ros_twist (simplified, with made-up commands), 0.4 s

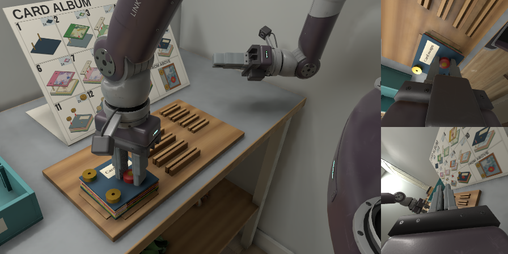R 463 -198 149, 82 57 0, 41 -59 -70, 8. L 456 154 57, 0 1 -100, -99 -13 0, 26. Base. Camera 190 455 450, 37 -72 -59, -87 -50 7

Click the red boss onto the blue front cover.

right_twist: {linear: {x: -0.001, y: 0.000, z: 0.001}, angular: {x: 0.00, y: 0.00, z: 0.00}}
right_gripper: {position: 0.009}
left_twist: {linear: {x: -0.001, y: -0.001, z: -0.023}, angular: {x: 0.00, y: 0.00, z: 0.00}}
left_gripper: {position: 0.000}
cmd_vel: {linear: {x: 0.000, y: 0.000}, angular: {z: 0.000}}
